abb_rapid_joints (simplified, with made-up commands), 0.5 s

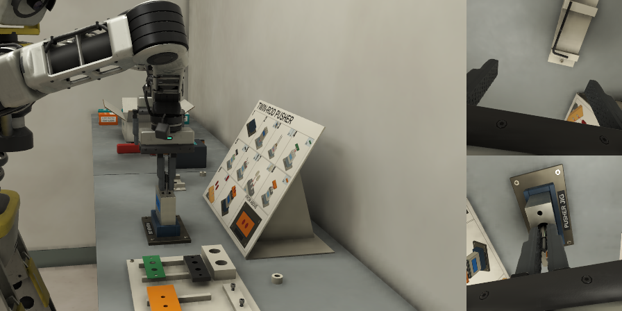R joints 112 29 -118 119 -80 66 -7, 355 -88 113, 0 0 -100, -100 1 0, 9. L joints 105 63 -105 118 -85 85 -36, 383 256 142, 0 0 -100, 100 0 0, 110. Torso joints 434. Base. Camera 193 -1206 436, 26 94 -22, 97 -26 3
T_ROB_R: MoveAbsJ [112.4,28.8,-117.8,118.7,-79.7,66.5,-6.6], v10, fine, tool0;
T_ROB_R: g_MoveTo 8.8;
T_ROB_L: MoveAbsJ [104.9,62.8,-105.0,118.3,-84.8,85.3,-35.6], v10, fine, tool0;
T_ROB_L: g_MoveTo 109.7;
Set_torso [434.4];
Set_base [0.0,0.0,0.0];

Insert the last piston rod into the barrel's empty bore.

T_ROB_R: MoveAbsJ [112.3,28.7,-117.9,118.6,-79.9,66.4,-6.5], v10, fine, tool0;
T_ROB_R: g_MoveTo 21.8;
Set_base [-0.1,0.0,0.0];
